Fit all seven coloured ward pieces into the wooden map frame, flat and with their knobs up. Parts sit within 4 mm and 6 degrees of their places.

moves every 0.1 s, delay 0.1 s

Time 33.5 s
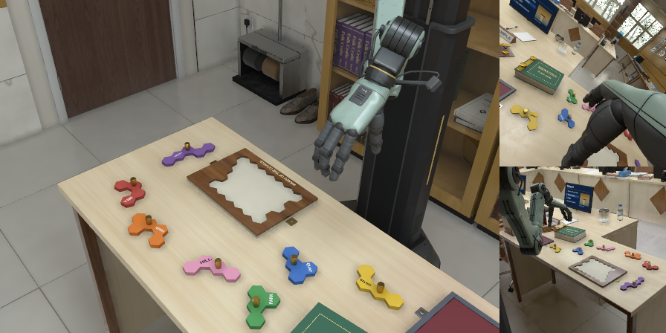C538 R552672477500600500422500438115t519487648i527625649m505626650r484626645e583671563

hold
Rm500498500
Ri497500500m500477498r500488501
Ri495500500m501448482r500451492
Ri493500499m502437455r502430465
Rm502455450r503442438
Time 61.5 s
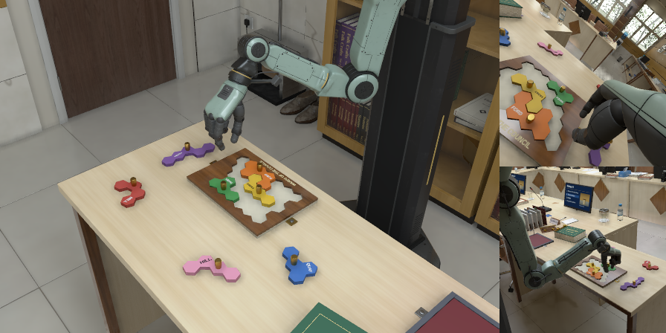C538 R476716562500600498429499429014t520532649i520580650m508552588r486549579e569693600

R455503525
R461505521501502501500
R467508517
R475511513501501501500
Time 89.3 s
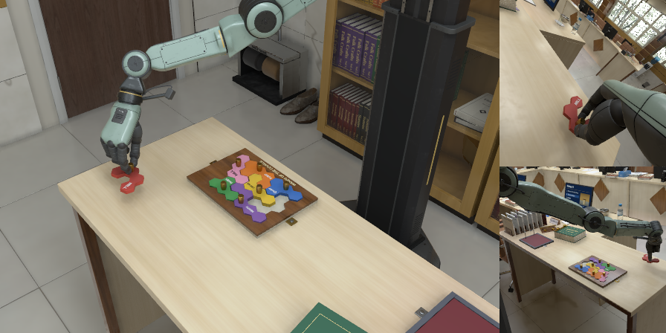C538 R417716534500600500460500408002t519541648i522571650m508554577r486550568e504632583

hold
hold
hold
hold
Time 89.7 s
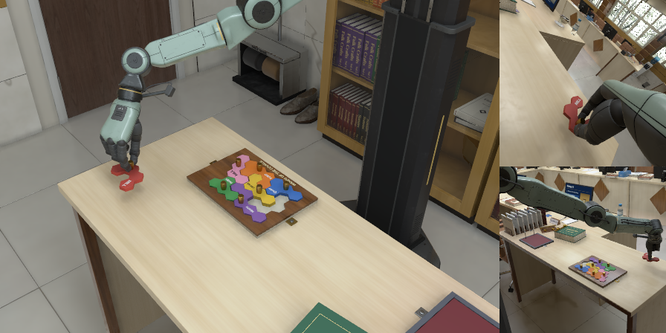C538 R417716534500600500460500408002t519541648i522571650m508555576r486552568e503629583

R503499498500502500500
R507499498500505500500
R513500497500507500500
R515499496500508500500
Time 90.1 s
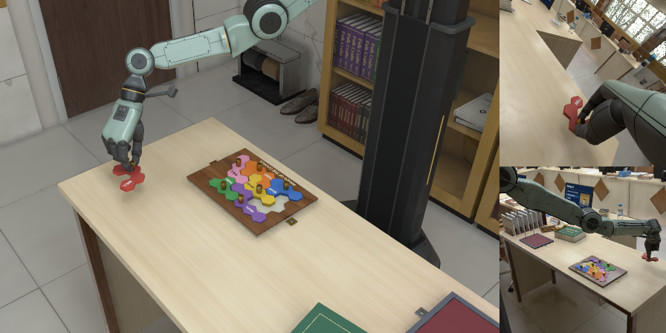C538 R420715533500600500454500411002t519541648i522571650m508555576r486552568e511640583

R516500496500508500500
R517500496499509500500
R520500495500511500500
R525500494500513500500
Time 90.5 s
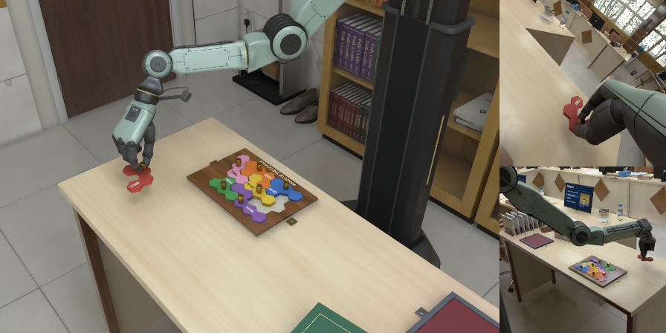C538 R428715532500600500442500419002t519541648i522571650m508555576r486552568e524654584

R528500493500515500500
R530500493500516500500
R534500491500518500500
R540501490500522500500
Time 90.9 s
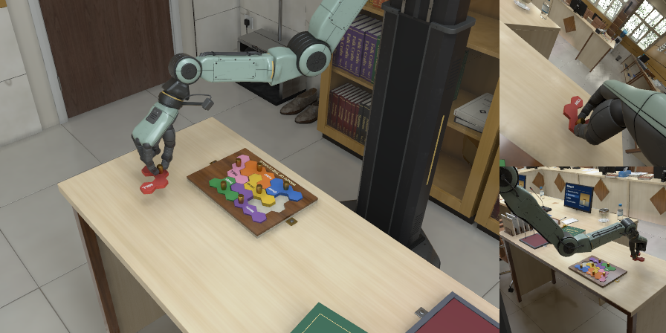C538 R442715528500600499423499436002t519541648i522571650m508555576r486552568e541666584

R543500489500524500500
R543500489500523500500
R544500489500523500500
R544501488501524500500
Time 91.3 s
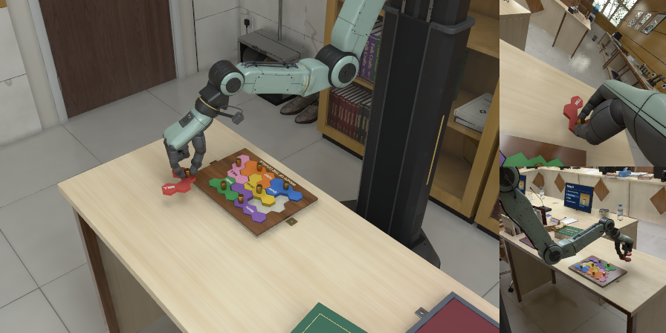C538 R461715523499600499405498468002t519541648i522571650m508555576r486552568e560674584

R544501488501525499500
R545501488500525499500
R547501487500525499500
R549501487501526499500
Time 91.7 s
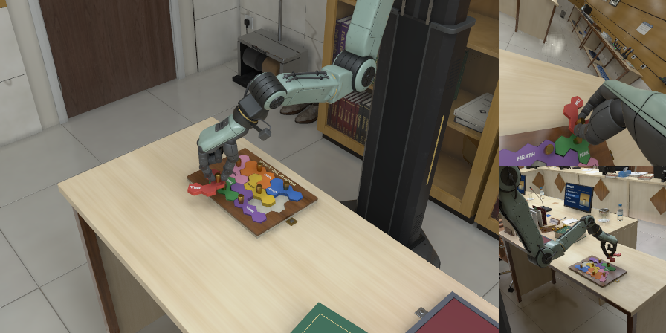C538 R481715518498600499400498506002t519541648i522571650m508555576r486552568e570676583

R551501486501528499500
R551502486501528499500
R546503487501525499500
R540504489501522499500
